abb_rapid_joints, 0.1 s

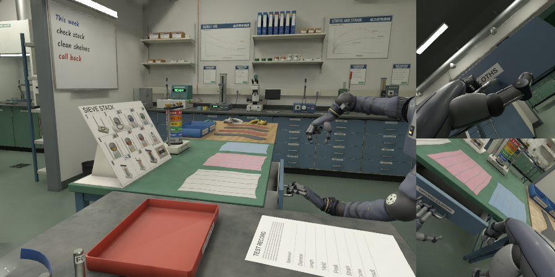R joints 91 57 -83 135 -120 88 -101, 454 -180 902, -1 0 -100, 100 -2 -1, 50, tips 15 14 124, 23 79 126, 6 79 126, -10 40 66, -21 39 59. L joints 30 10 -83 68 -79 -75 120, 578 1 658, 92 0 -39, -39 0 -92, 38, tips 109 -33 67, 24 -87 108, 5 -84 111, -13 -85 109, -32 -103 103. Torso joints 562. Base. Camera 621 1261 1150, 26 -95 -18, -97 -26 1
T_ROB_R: MoveAbsJ [91.3,57.0,-83.3,135.0,-120.1,87.8,-101.4], vmax, fine, tool0;
T_ROB_R: g_MoveTo 50.1;
T_ROB_R: Set_thumb [14.6,14.2,124.1];
T_ROB_R: Set_index [23.4,79.3,125.7];
T_ROB_R: Set_middle [6.0,79.5,125.6];
T_ROB_R: Set_ring [-9.7,40.5,66.1];
T_ROB_R: Set_little [-21.5,39.3,59.4];
T_ROB_L: MoveAbsJ [29.9,10.4,-82.6,68.2,-78.8,-75.1,119.5], vmax, fine, tool0;
T_ROB_L: g_MoveTo 37.9;
T_ROB_L: Set_thumb [108.9,-32.5,66.8];
T_ROB_L: Set_index [24.0,-86.7,108.5];
T_ROB_L: Set_middle [4.6,-84.1,111.2];
T_ROB_L: Set_ring [-13.4,-84.6,109.2];
T_ROB_L: Set_little [-31.9,-102.5,103.1];
Set_torso [561.9];
Set_base [0.0,0.0,0.0];

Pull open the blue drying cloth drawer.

T_ROB_R: MoveAbsJ [91.4,57.0,-83.2,135.2,-120.0,88.0,-101.2], vmax, fine, tool0;
T_ROB_R: g_MoveTo 50.5;
T_ROB_R: Set_thumb [14.4,14.1,124.4];
T_ROB_R: Set_index [23.8,80.0,125.1];
T_ROB_R: Set_middle [5.9,79.4,125.6];
T_ROB_R: Set_ring [-9.7,40.5,66.2];
T_ROB_R: Set_little [-20.9,39.1,58.6];
T_ROB_L: MoveAbsJ [28.2,11.3,-84.1,70.9,-80.3,-78.4,118.7], vmax, fine, tool0;
T_ROB_L: g_MoveTo 36.0;
T_ROB_L: Set_thumb [108.9,-32.9,66.9];
T_ROB_L: Set_index [23.8,-83.1,106.8];
T_ROB_L: Set_middle [4.6,-84.0,111.5];
T_ROB_L: Set_ring [-13.3,-82.0,108.6];
T_ROB_L: Set_little [-32.0,-102.4,103.3];
